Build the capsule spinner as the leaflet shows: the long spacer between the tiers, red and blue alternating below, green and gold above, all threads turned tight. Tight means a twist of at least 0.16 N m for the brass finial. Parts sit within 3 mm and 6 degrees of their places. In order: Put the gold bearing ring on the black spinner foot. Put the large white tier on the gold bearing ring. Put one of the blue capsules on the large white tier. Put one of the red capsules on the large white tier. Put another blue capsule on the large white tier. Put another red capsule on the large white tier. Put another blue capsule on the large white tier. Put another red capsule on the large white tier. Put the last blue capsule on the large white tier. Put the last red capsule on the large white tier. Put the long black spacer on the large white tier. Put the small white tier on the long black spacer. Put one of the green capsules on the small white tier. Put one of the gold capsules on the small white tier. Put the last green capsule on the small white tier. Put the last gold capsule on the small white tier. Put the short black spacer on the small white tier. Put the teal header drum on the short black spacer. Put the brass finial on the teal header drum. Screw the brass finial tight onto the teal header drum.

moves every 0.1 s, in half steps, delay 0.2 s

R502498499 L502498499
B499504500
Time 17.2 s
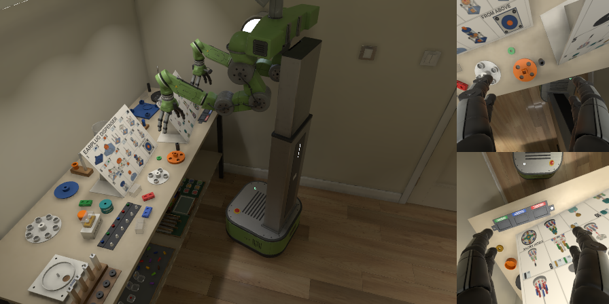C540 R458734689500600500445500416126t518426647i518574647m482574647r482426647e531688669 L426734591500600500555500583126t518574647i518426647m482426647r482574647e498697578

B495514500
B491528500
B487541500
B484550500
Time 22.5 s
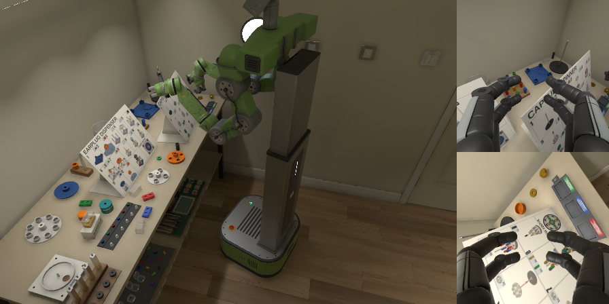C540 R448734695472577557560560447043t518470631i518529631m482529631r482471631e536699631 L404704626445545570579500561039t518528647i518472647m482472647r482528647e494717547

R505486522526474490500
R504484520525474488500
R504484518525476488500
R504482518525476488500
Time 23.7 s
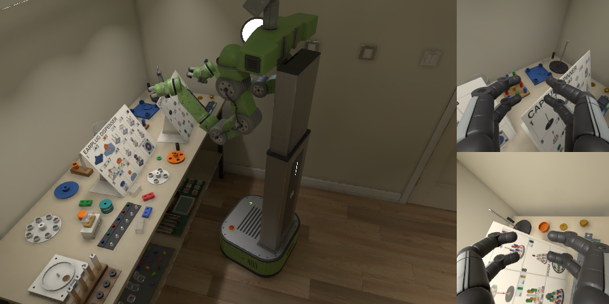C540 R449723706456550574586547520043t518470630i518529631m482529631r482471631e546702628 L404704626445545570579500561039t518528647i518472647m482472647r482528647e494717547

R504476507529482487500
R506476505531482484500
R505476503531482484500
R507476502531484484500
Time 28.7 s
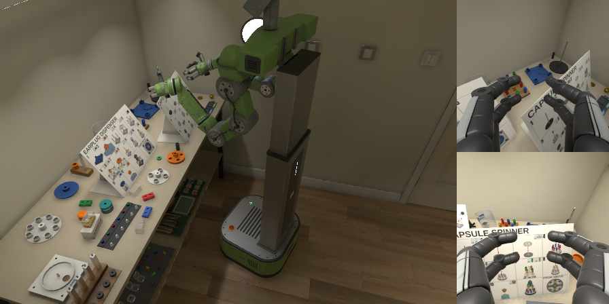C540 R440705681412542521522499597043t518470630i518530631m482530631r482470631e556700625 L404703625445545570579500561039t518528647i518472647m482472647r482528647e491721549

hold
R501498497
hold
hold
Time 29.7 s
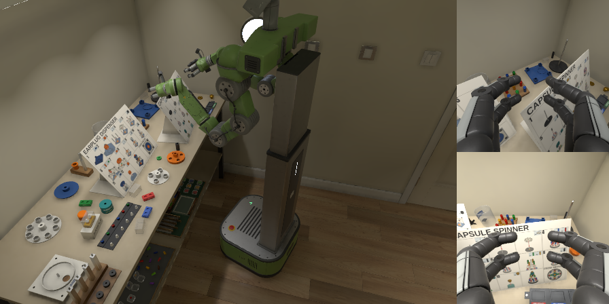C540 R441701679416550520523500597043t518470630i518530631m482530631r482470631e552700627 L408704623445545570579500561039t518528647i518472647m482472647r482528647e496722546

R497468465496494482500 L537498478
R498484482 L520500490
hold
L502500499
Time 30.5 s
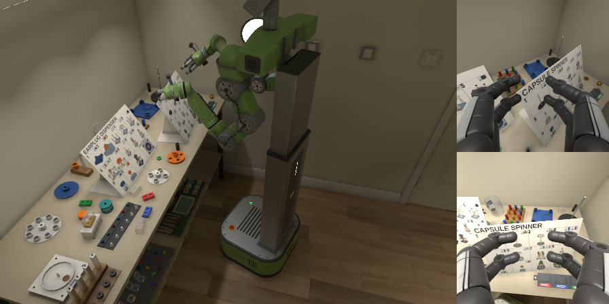C540 R439693670423562514518500598043t518470630i518530631m482530631r482470631e544697631 L417704617445545570579500561039t518528647i518472647m482472647r482528647e503722541

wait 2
L504498499 B504503500
R503498497 B513510500
L499500498 B526519500
B534525500
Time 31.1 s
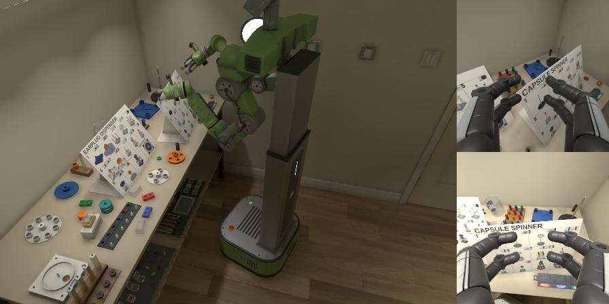C540 R438693669423562514518500598043t518470630i518530631m482530631r482470631e542697630 L416703617445545570579500561039t518528647i518472647m482472647r482528647e501722541

B534525500
R485506500 B525519500
B513509502
B508498512
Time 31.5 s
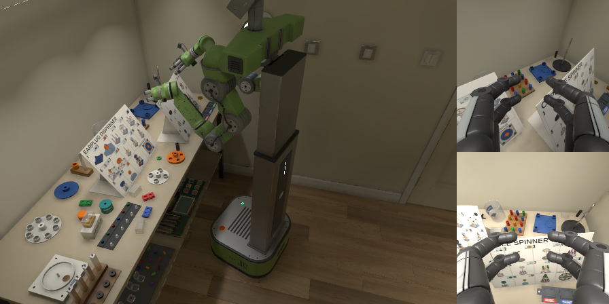C540 R418694668424563514518500598043t518470630i518530631m482530631r482470631e526697629 L396705616446546570579499561039t518528647i518472647m482472647r482528647e485722540

B514490528
B524486546
B532484559
B537484565
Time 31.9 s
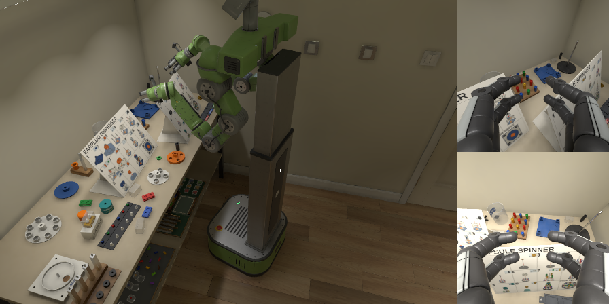C540 R414691664422561509511500599043t518470630i518530631m482530631r482470631e518697634 L395702611440544567574501567039t518528647i518472647m482472647r482528647e484722542

B537484563
B531487554
B521490539
B510495519
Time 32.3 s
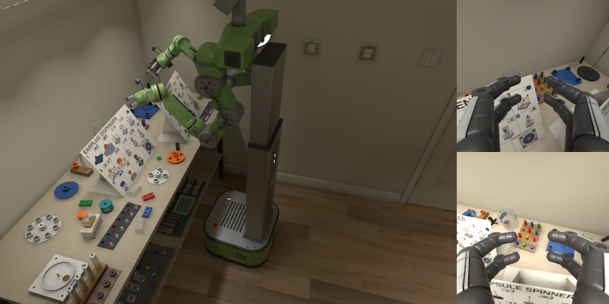C540 R384695657423563495494501600043t518470630i518530631m482530631r482470631e498697644 L375705601430546555561500579039t518528647i518472647m482472647r482528647e480722547

hold
hold
hold
hold
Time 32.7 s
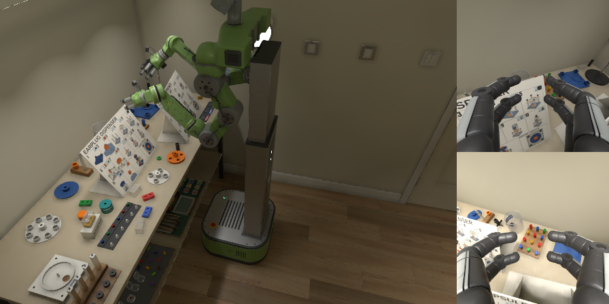C540 R383693653422562492490500600043t518470630i518530631m482530631r482470631e494697645 L376703596428545552559500581039t518528647i518472647m482472647r482528647e480722548

hold
hold
hold
hold
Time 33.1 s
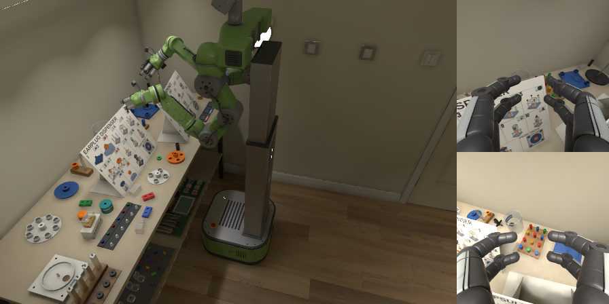C540 R381694654422563492490500600043t518470630i518530631m482530631r482470631e494697645 L375704597428546552559500581039t518528647i518472647m482472647r482528647e479722548

hold
hold
R500502500 L500502500
R500512500e500512500 L500512500e500512500
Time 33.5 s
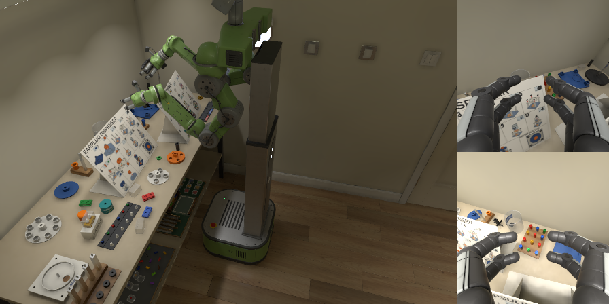C540 R382693653422562492490500600043t518470630i518530631m482530631r482470631e494697645 L376703597428545552559500581039t518528647i518472647m482472647r482528647e479722548

R502526500e500528500 L502526500e500528500
R504542500e500542500 L504540500e500542500
R504550500e502548500 L504550500e504546500
R502554500e502550500 L502554500e504548498
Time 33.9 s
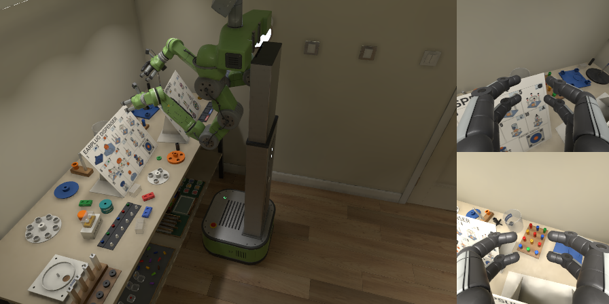C540 R382699653422562492490500600043t518470630i518530631m482530631r482470631e494702645 L375709597428545552559500581039t518528647i518472647m482472647r482528647e480727548

R502550500e500548500 L502550498e502548500
R502546500e500548500 L502546498e498548500
R502544500e500548500 L502546500e498548500
R502544498e498546500 L502544500e498546500
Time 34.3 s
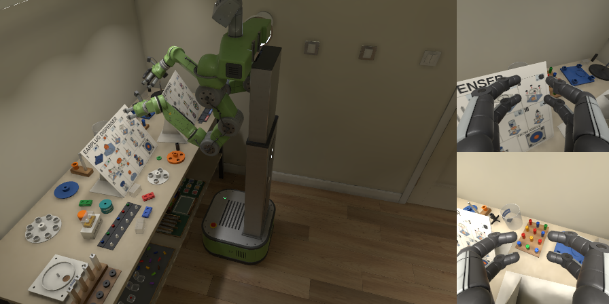C540 R382710653422562492490500600043t518470630i518530631m482530631r482470631e494712645 L375720597428545552559500581039t518528647i518472647m482472647r482528647e480737548

R502542498e498544500 L502542500e498544500
R502534500e496540500 L502534500e494542502
R502522500e494530502 L502522500e492532502
hold
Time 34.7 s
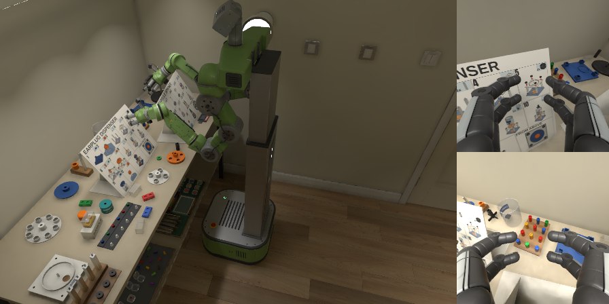C540 R382719653422562492490500600043t518470630i518530631m482530631r482470631e494722645 L375729597428545552559500581039t518528647i518472647m482472647r482528647e480747548

hold
hold
hold
hold
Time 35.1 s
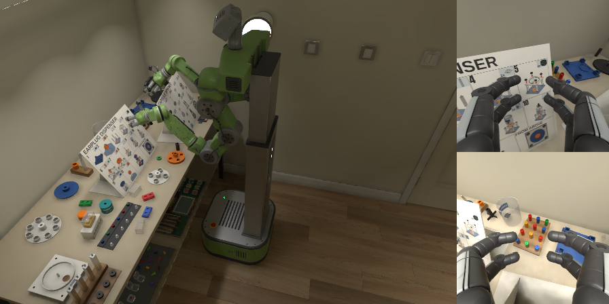C540 R382720653422562492490500600043t518470630i518530631m482530631r482470631e494723645 L375730597428545552559500581039t518528647i518472647m482472647r482528647e479748548

R510492516
R519484534500502502500e496510510 Le500498500
R529472559500504502500e488518518 L502498500e500496500
R538464577500504502500 Le498502500
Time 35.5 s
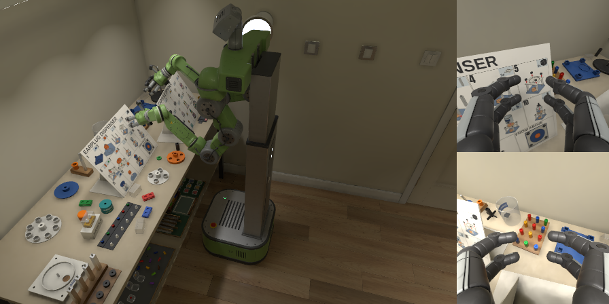C540 R384718657422562493491500600043t518470630i518530631m482530631r482470631e494724646 L375730597428545553559500581039t518528647i518472647m482472647r482528647e479748548

R542460589500504502500
R544462591500506502500
R546464593500506504500
R548472591502506504500
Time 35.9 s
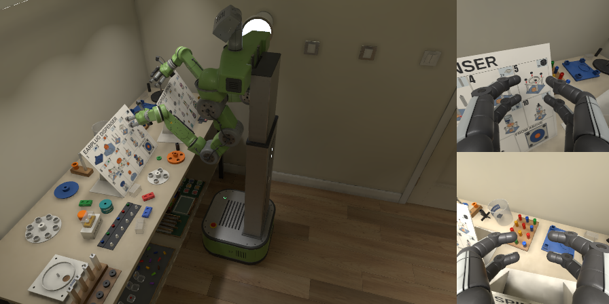C540 R392711674421561495494500600043t518470630i518530631m482530631r482470631e493723651 L375730597428545553559500581039t518528647i518472647m482472647r482528647e479748548

R552488591502506502500
R556502591500506502500
R558508593500508504500
R558510591500508504500
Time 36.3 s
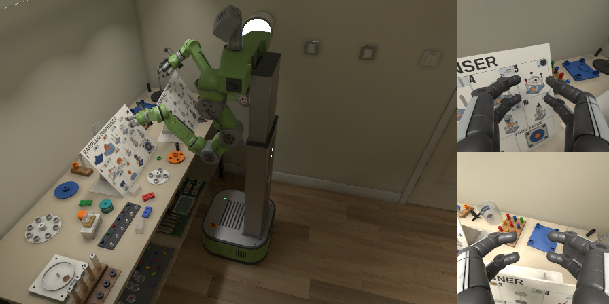C540 R402708693419559498498500600043t518470630i518530631m482530631r482470631e495722656 L375730597428545553559500581039t518528647i518472647m482472647r482528647e479748548

R558512591502508504500
R558510591502508504500
R560510591500508504500
R560514589500508504500
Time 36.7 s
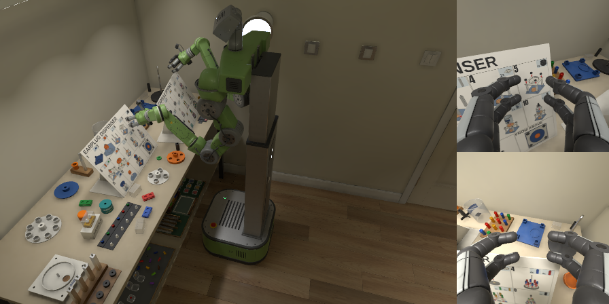C540 R414710713417556503503499600043t518470630i518530631m482530631r482470631e499723661 L375730597428545553559500581039t518528647i518472647m482472647r482528647e479748548

R556524581
R552538569502506504500
R545562551502508504500
R539584535500508504500
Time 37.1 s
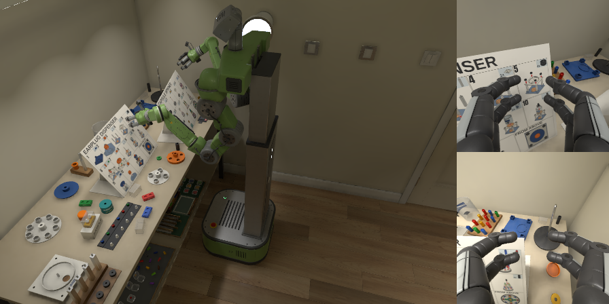C540 R425715730416554506507500600043t518470630i518530631m482530631r482470631e502723666 L375730597428545553559500581039t518528647i518472647m482472647r482528647e479748548

R535596525500508504500
R535600523500508504500
R535600521502508504500
R535600521502506504500
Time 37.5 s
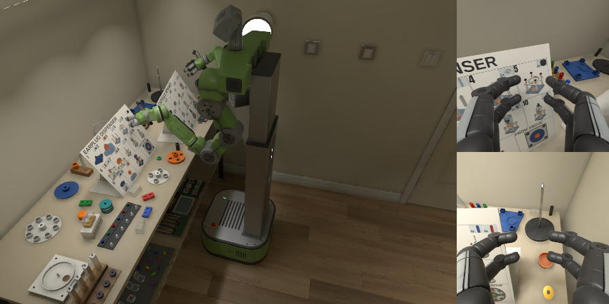C540 R433734737415551510512500599043t518470630i518530631m482530631r482470631e506732662 L375730597428545552559500581039t518528647i518472647m482472647r482528647e479748548

R535600523500506504500
R535602523500506504500
R535600523500508504500
R533594521
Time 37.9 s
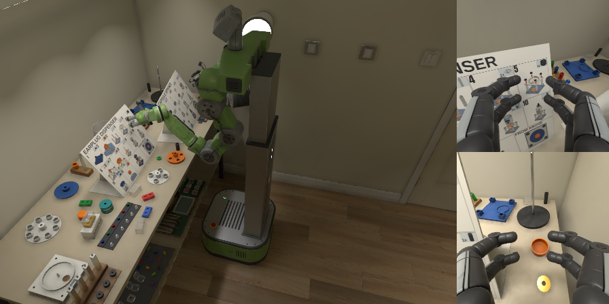C540 R439755742414549514516500599043t518470630i518530631m482530631r482470631e509739659 L375730597428545552559500581039t518528647i518472647m482472647r482528647e479748548

R526574515502506502500
R518550510
R512526504
R506508502500502500500
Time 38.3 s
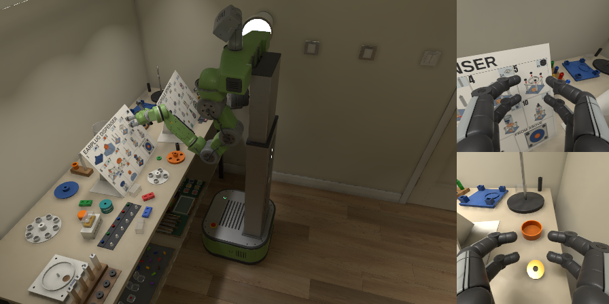C540 R444771746413547517519500598043t518470630i518530631m482530631r482470631e510743659 L375730597428545552559500581039t518528647i518472647m482472647r482528647e479748548

hold
hold
R500498498
hold
hold
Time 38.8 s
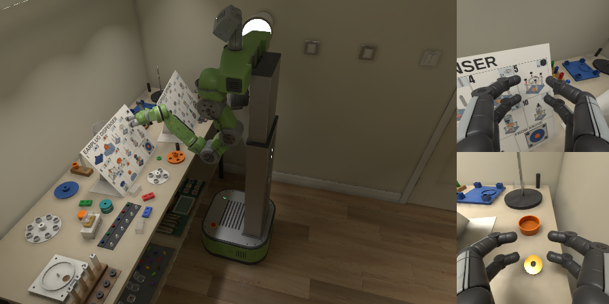C540 R445773746414547518520500598043t518470630i518530631m482530631r482470631e510743659 L375730597428545552559500581039t518528647i518472647m482472647r482528647e479748548

hold
hold
R500498498
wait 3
R502504500
R502514498
R502526498
R502534498
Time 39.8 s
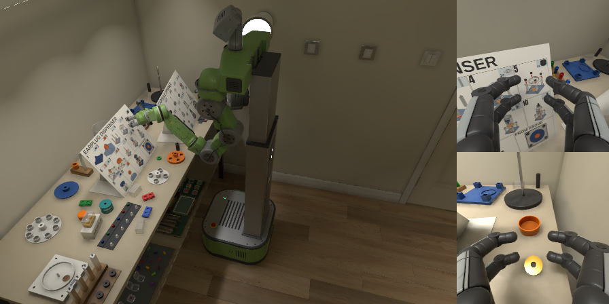C540 R445774747414547518520500598043t518470630i518530631m482530631r482470631e510744659 L375730597428545552559500581039t518528647i518472647m482472647r482528647e479748548

R502534498
R502528498
R502518498
R500508498
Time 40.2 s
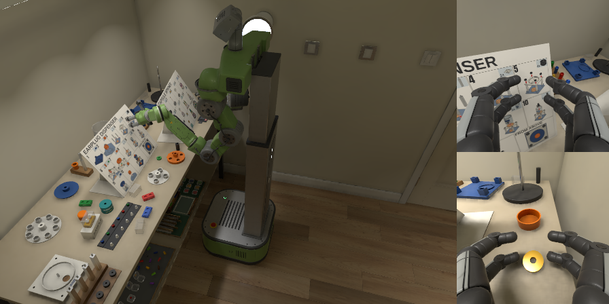C540 R445780746413547518520500598043t518470630i518530631m482530631r482470631e510745659 L375730597428545552559500581039t518528647i518472647m482472647r482528647e479748548

R500504498
hold
Rm500501500
Rt500504500i500497500m500497500r500503500
